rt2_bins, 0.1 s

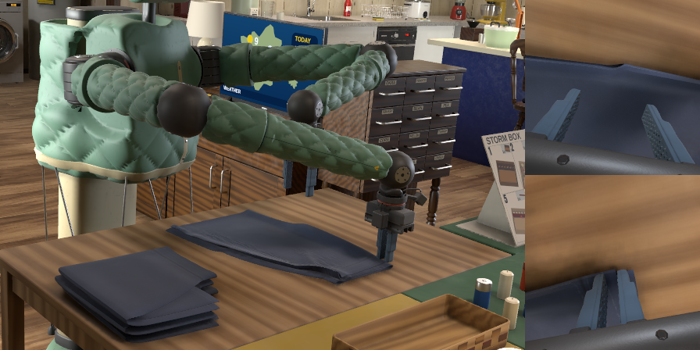R 924 -93 27, 0 0 -100, 97 -23 0, 13. L 646 -53 121, 0 0 -100, 97 -24 0, 72. Base. Camera 1677 -1735 694, -54 80 -27, 81 58 7

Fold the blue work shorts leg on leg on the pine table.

0 128 128 126 128 128 128 224 128 128 128 128 128 128 88 128 128 128
